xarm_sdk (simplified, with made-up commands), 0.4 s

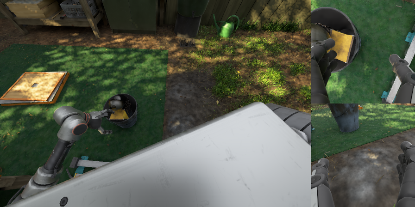R 192 -469 191, 75 63 -22, 64 -77 -3, 126, tips 0 -75 145, 23 74 147, 0 74 147, -23 74 147. L 438 147 386, 11 -41 -91, -96 20 -21, 99, tips 0 59 145, 23 -58 147, 0 -57 147, -23 -58 147. Camera 113 -25 996, 48 -19 -85, -37 -93 0
right.set_servo_cartesian([192.3, -469.1, 191.1, -172.4, -76.9, 32.3])
right.set_gripper_position(850)
right.move_thumb(0.0, -75.3, 145.1)
right.move_index(23.0, 73.6, 146.7)
right.move_middle(0.0, 73.6, 146.7)
right.move_ring(-23.0, 73.6, 146.7)
left.set_servo_cartesian([438.2, 146.9, 386.1, -167.2, -21.8, -106.7])
left.set_gripper_position(668)
left.move_thumb(0.0, 59.4, 145.2)
left.move_index(23.0, -57.5, 146.9)
left.move_middle(0.0, -57.3, 147.1)
left.move_ring(-23.0, -57.8, 146.8)

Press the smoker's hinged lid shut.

right.set_servo_cartesian([192.4, -469.0, 191.2, -172.4, -77.0, 32.3])
left.set_servo_cartesian([469.7, 123.7, 390.9, -169.2, -21.7, -105.1])
left.set_gripper_position(672)
left.move_thumb(0.0, 59.1, 145.0)
left.move_index(23.0, -57.2, 146.7)
left.move_middle(0.0, -57.3, 147.0)
left.move_ring(-23.0, -58.1, 146.8)
